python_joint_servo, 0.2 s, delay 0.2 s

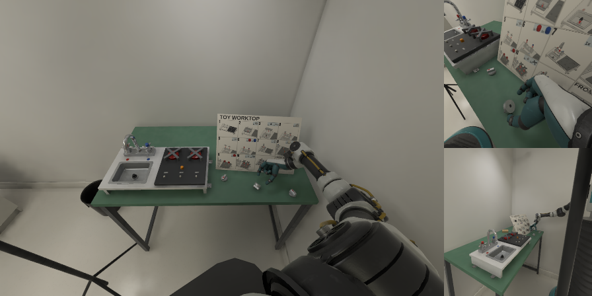R joints 7 50 63 95 -64 -15, 399 -474 857, -9 65 -76, 98 -6 -17, 34, tips 15 13 124, 15 80 125, 6 43 74, -10 40 66, -21 39 60. Torso joints 445. Base. Head -30 44. Camera 62 -48 1551, 62 -36 -70, -50 -87 0
arm.servo_j([0.130, 0.875, 1.094, 1.661, -1.118, -0.264])
arm.gripper.move(0.034)
arm.move_thumb(0.015, 0.013, 0.124)
arm.move_index(0.015, 0.080, 0.125)
arm.move_middle(0.006, 0.043, 0.074)
arm.move_ring(-0.010, 0.040, 0.066)
arm.move_little(-0.021, 0.039, 0.060)
torso.move(0.445)
base.move(0.000, 0.000, 0.000)
head.move(-0.525, 0.767)

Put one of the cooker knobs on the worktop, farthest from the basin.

arm.servo_j([0.050, 0.891, 1.250, 1.557, -1.052, -0.196])
arm.gripper.move(0.037)
arm.move_thumb(0.015, 0.011, 0.124)
arm.move_index(0.015, 0.082, 0.125)
head.move(-0.523, 0.767)
